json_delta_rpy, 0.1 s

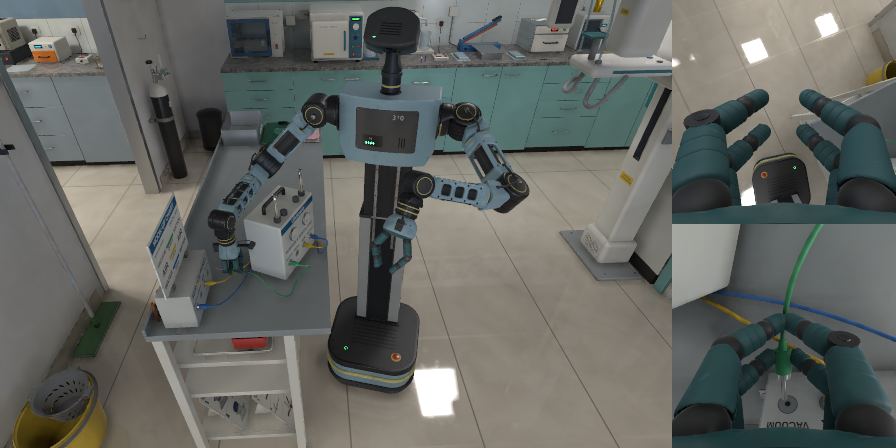R 388 -473 921, -4 3 -100, 98 22 -4, 0, tips 19 -4 131, 19 6 132, -19 12 130, -19 -14 130. L 556 67 1201, 53 -24 -81, -17 -97 17, 25, tips 19 21 131, 19 -21 131, -19 -21 131, -19 20 132. Base. Camera 1362 124 1928, -78 -18 -60, -22 97 -1

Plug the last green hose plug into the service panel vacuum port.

{"right": {"position": {"x": 0.1, "y": 0.2, "z": -0.3}, "rotation": {"roll": 0.1, "pitch": 0.1, "yaw": 0.5}}, "left": {"position": {"x": 0.4, "y": -0.2, "z": -0.2}}}
